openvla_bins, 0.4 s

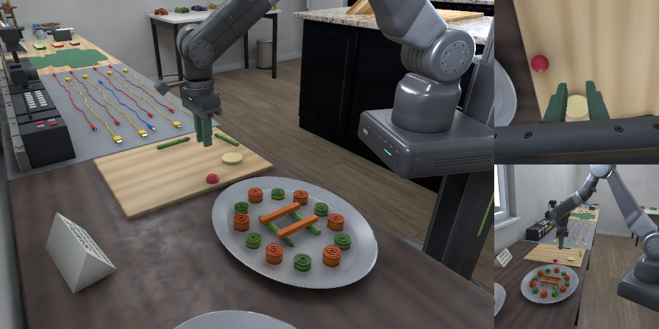R -105 -62 873, 2 87 48, -57 -39 73, 24. Camera 461, -2 -87 -49

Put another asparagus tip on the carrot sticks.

82 101 183 128 127 127 55
